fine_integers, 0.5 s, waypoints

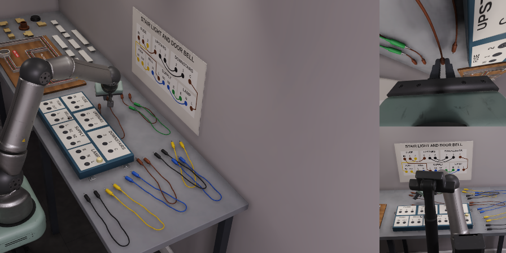R 557 287 57, 18 55 -81, -95 30 0, 11. Base. Camera -153 -1265 1168, 49 64 -59, 83 -55 9
55668,28707,5728,-15366,20954,4905,1135,0,0,0

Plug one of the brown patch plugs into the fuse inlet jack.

52683,31423,15764,-20293,23284,783,0,-1,-5,0
